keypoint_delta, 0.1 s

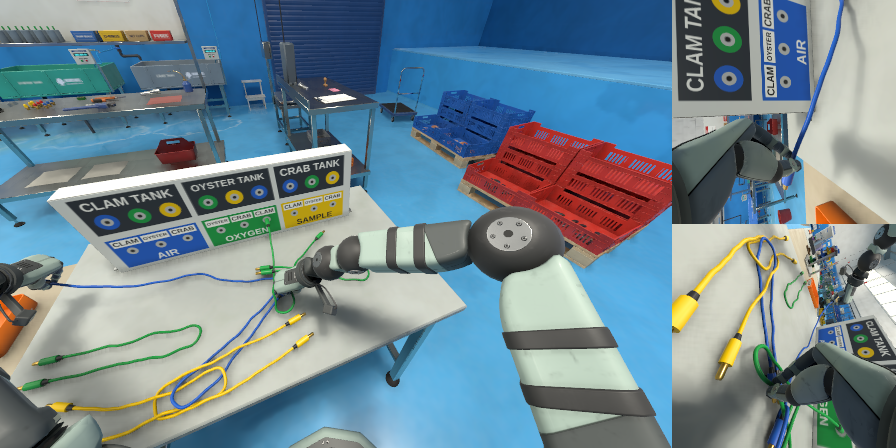R -119 527 324, -7 94 32, -99 -4 -9, 0, tips 12 30 106, 14 44 106, 6 38 53, -8 36 47. L -675 457 304, -54 83 12, -14 5 -99, 0, tips 14 -32 105, 13 -47 106, 6 -38 53, -9 -35 47. Base. Head 7 41. Camera 1368, 0 66 75, 100 0 0

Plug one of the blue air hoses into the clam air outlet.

R524490507496500500496500497t502517494i503486494m500500500r500500500 L497497498498499494498498503t502475489i505525488m500501500r500500500 B500500500
